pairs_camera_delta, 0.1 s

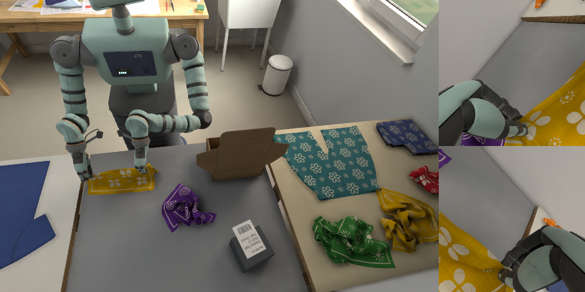R -501 113 895, -6 59 80, 14 80 -58, 0, tips 13 33 103, 18 45 104, 3 45 104. L -305 96 923, -6 59 80, -14 -80 58, 0, tips 13 -32 106, 18 -43 106, 4 -40 105. Base. Camera 1704, 6 -59 -80

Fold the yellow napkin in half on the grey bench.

R: position x=+4 y=-1 z=-27 rotation rx=+0.0 ry=-0.1 rz=+0.1 thumb thumb_x=+0 thumb_y=+3 thumb_z=-1 index index_x=+0 index_y=-2 index_z=-1 middle middle_x=+0 middle_y=+0 middle_z=+0 | L: position x=+4 y=-1 z=-28 rotation rx=+0.0 ry=+0.0 rz=-0.1 thumb thumb_x=+0 thumb_y=-16 thumb_z=-5 index index_x=-2 index_y=+9 index_z=-4 middle middle_x=+0 middle_y=+3 middle_z=-2 | base forward=+0 left=+0 turn_left=+0.0
